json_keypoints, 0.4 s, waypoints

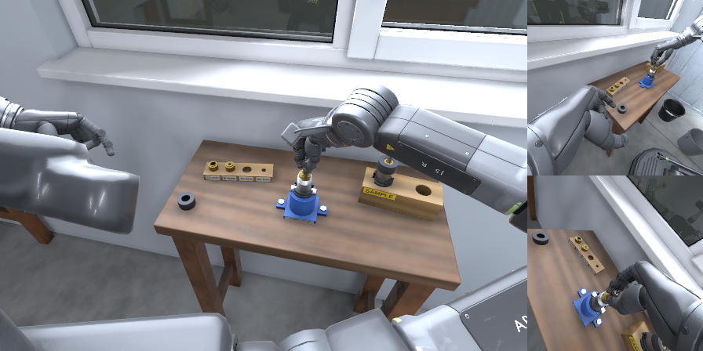R 472 -281 146, 5 5 -100, 96 27 6, 3, tips 15 36 125, 24 53 125, 7 53 126, -10 41 60, -21 40 55. L 481 140 184, -45 -51 -73, -76 66 0, 39, tips 15 -9 124, 15 -84 125, 7 -43 74, -10 -40 66, -21 -39 59. Camera 9 -175 586, 71 -3 -71, -7 -100 -2
{"right": {"points": [466.4, -287.3, 265.8, 461.1, -284.5, 145.4, 482.8, -278.4, 146.7], "thumb": [15.3, 35.6, 124.8], "index": [24.5, 52.8, 125.4], "middle": [6.7, 53.4, 126.3], "ring": [-9.7, 41.2, 60.2], "little": [-21.2, 40.5, 54.5]}, "left": {"points": [534.6, 202.1, 272.1, 458.3, 159.8, 184.6, 503.0, 121.0, 184.3], "thumb": [15.1, -9.3, 124.2], "index": [15.3, -83.9, 125.3], "middle": [6.5, -43.3, 74.0], "ring": [-9.8, -40.0, 65.8], "little": [-21.3, -38.7, 59.2]}}

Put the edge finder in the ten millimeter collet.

{"right": {"points": [466.4, -287.2, 266.7, 457.7, -285.4, 146.1, 486.3, -277.4, 147.8], "thumb": [15.3, 31.4, 124.9], "index": [24.4, 55.9, 125.4], "middle": [6.7, 56.7, 126.5], "ring": [-9.8, 41.3, 59.6], "little": [-21.5, 40.4, 53.8]}, "left": {"points": [534.7, 202.2, 272.0, 458.3, 159.9, 184.5, 503.2, 120.9, 184.3], "thumb": [15.1, -8.9, 124.2], "index": [15.3, -83.8, 125.2], "middle": [6.5, -43.0, 73.9], "ring": [-9.9, -39.9, 65.8], "little": [-21.0, -38.7, 59.3]}}
